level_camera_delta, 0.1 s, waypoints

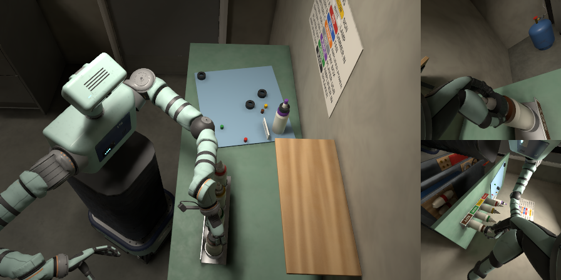R -306 1059 239, 76 53 -37, 44 0 90, 81, tips 13 -10 103, 18 89 104, 3 90 105. L 19 1125 364, 0 100 0, -52 0 85, 37, tips 13 -14 104, 20 -64 105, 6 -64 105. Base. Camera 1306, 0 83 55, 100 0 0

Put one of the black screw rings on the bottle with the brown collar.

R500500500499500499500t500500500i500500500m500500500 L500500500500500500501t500501500i500499500m500499501 B500500499
